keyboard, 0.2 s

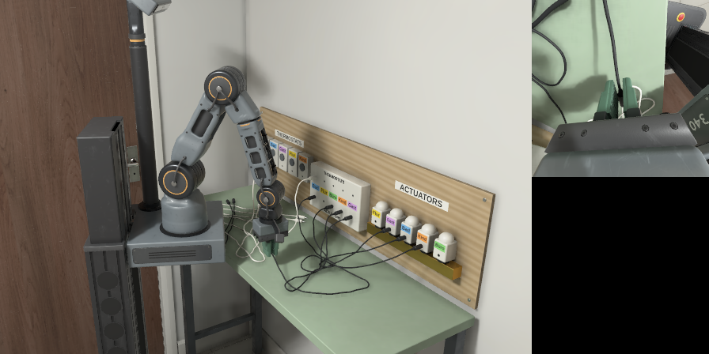R 11 777 1442, -1 100 3, -91 0 -42, 12. Base. Camera 837, 0 35 94, 100 0 0

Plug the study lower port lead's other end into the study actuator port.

> d1 r26 s1 x12
